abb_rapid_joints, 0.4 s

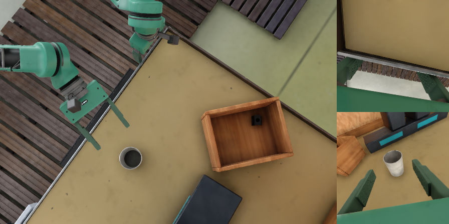R joints -29 -24 8 120 110 66 38, 477 -157 1131, 89 -27 -37, -29 -96 0, 82. L joints -15 -16 25 93 135 127 150, 380 137 973, 0 0 -100, 0 -100 0, 104. Torso joints 503. Camera 631 -144 2065, -7 13 -99, 82 57 1
T_ROB_R: MoveAbsJ [-28.6,-24.2,7.5,119.8,109.7,66.3,37.9], vmax, fine, tool0;
T_ROB_R: g_MoveTo 82.2;
T_ROB_L: MoveAbsJ [-14.6,-16.4,25.1,92.8,135.0,126.9,149.6], vmax, fine, tool0;
T_ROB_L: g_MoveTo 104.0;
Set_torso [503.4];

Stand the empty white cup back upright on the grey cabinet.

Stop;
